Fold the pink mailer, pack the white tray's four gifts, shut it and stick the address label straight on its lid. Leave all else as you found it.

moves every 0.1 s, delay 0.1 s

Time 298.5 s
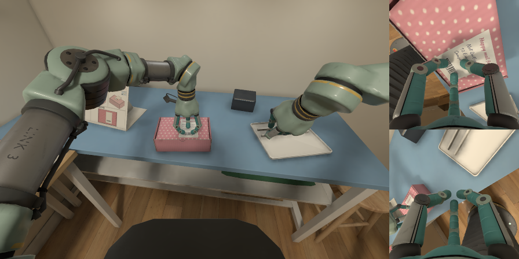C542 R561586345500586550517550415013t500485646i513507646m487507647e619517281 L492609373500600500501500600028t500522646i519489646m481489646e444533323 E500541

L498479497500500500500t500519500i515491500m483490499
L489464494502501500500m488493500
L478457487503502500500t500503500i504498500m497498501
L462462480505503500500t500497500m502501501
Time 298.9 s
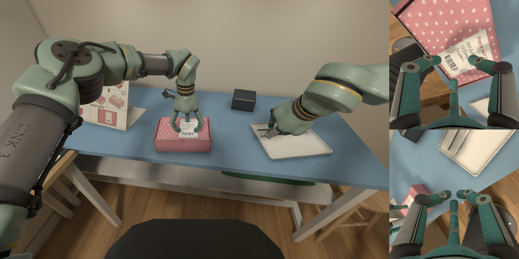C542 R561586345500586550517550415013t500485646i513507646m487507647e619517280 L490602372500600501501499600062t500540646i533481646m466480646e443530322 E500541

L450473473506504500500i498501500
L441482470507505501500
L439486469508505501500
L439487469508506501500e436480468
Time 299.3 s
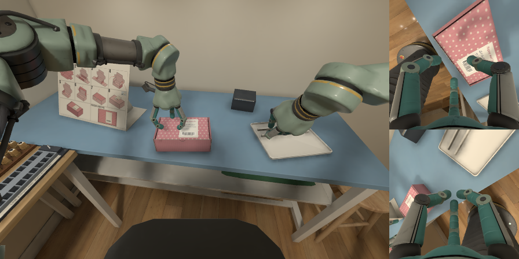C542 R561586345500586550517550415013t500485646i513507646m487507647e619517280 L474593364500600509506492599057t500537646i531482646m468482647e425519316 E500541

L439487468508505501500
L439487468507505501500
L439487468507505501500
L439488468507506501500
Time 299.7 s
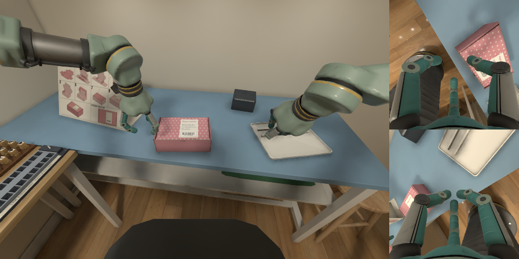C542 R561586345500586550517550415013t500485646i513507646m487507647e620517281 L454589355500598518512482598057t500536646i531482646m469482647e402512304 E500541

L442488470507505501500
L459491478505504501500
hold
L494498496
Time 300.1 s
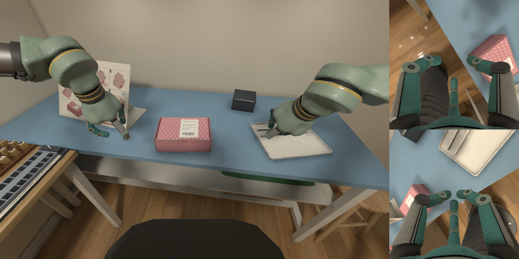C542 R561586345500586550517550415013t500485646i513507646m487507647e620517281 L437586346500597526518475595057t500536646i531482646m469482647e384512289 E500541

L500499499500500500500
hold
L500499499
hold
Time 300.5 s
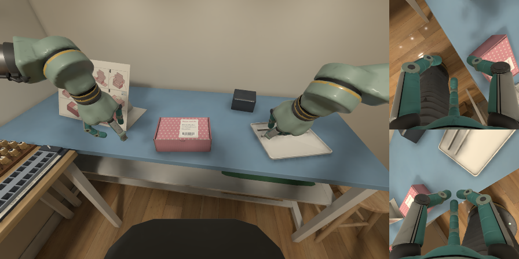C542 R561586345500586550517550415013t500485646i513507646m487507647e619517281 L436586346500597526518475595057t500536646i531482646m469482647e382513288 E500541

hold
hold
L500499500
L499499500
hold
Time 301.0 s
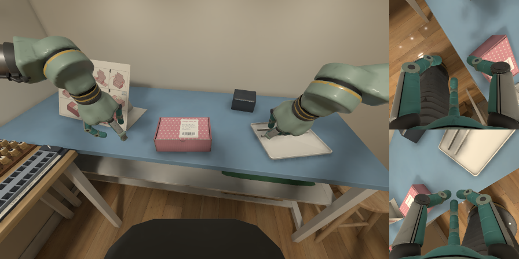C542 R561586345500586550517550415013t500485646i513507646m487507647e620517281 L436586346500597526518475595057t500536646i531482646m469482647e382513288 E500541

hold
hold
hold
hold
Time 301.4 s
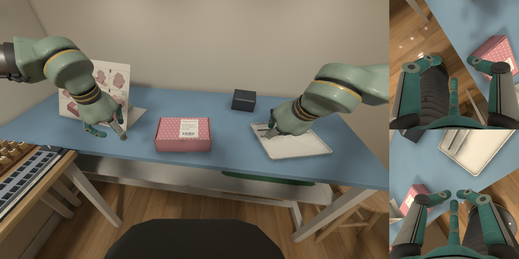C542 R561586345500586550517550415013t500485646i513507646m487507647e620517281 L436586346500597526518475595057t500536646i531482646m469482647e382513288 E500541

hold
hold
hold
hold
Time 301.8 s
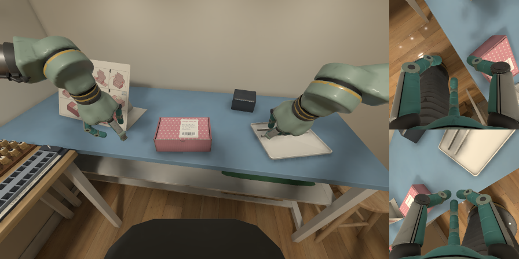C542 R561586345500586550517550415013t500485646i513507646m487507647e620517281 L436586346500597526518475595057t500536646i531482646m469482647e382513288 E500541

hold
hold
hold
hold
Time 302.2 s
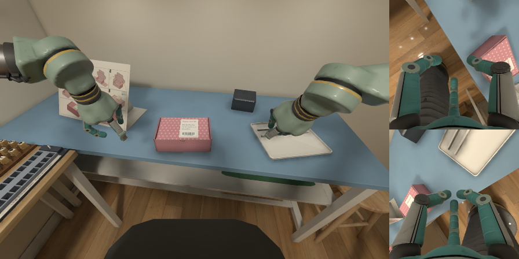C542 R561586345500586550517550415013t500485646i513507646m487507647e620517281 L436586346500597526518475595057t500536646i531482646m469482647e382513288 E500541

done
